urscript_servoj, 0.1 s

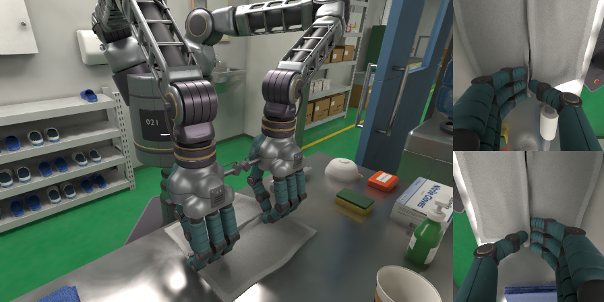R joints -34 84 -11 54 -7 52 -6, 740 284 27, 0 1 -100, 72 69 1, 6, tips 0 -16 227, 37 18 232, 0 18 232, -37 17 232. L joints 71 63 60 108 -89 65 76, 569 461 28, 0 0 -100, -73 -69 0, 4, tips 0 14 228, 37 -18 232, 0 -18 232, -37 -18 232. Torso joints 220. Camera 1198 377 493, -91 -7 -42, -8 100 1
servoj([-0.6016, 1.4678, -0.1861, 0.9428, -0.1291, 0.9136, -0.1122]) # right
rq_move(247) # right
set_thumb([0.000, -0.016, 0.227]) # right
set_index([0.037, 0.018, 0.232]) # right
set_middle([0.000, 0.018, 0.232]) # right
set_ring([-0.037, 0.017, 0.232]) # right
servoj([1.2428, 1.0908, 1.0484, 1.8895, -1.5573, 1.1335, 1.3338]) # left
rq_move(250) # left
set_thumb([0.000, 0.014, 0.228]) # left
set_index([0.037, -0.018, 0.232]) # left
set_middle([0.000, -0.018, 0.232]) # left
set_ring([-0.037, -0.018, 0.232]) # left
set_torso([0.220])

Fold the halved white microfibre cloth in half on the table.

servoj([-0.5997, 1.4779, -0.1862, 0.9316, -0.1291, 0.9219, -0.1129]) # right
rq_move(255) # right
set_thumb([0.000, -0.012, 0.228]) # right
set_index([0.037, 0.015, 0.232]) # right
set_middle([0.000, 0.015, 0.232]) # right
set_ring([-0.037, 0.014, 0.232]) # right
servoj([1.2408, 1.0964, 1.0435, 1.8830, -1.5562, 1.1340, 1.3296]) # left
rq_move(255) # left
set_thumb([0.000, 0.012, 0.227]) # left
set_index([0.037, -0.015, 0.232]) # left
set_middle([0.000, -0.016, 0.232]) # left
set_ring([-0.037, -0.015, 0.232]) # left
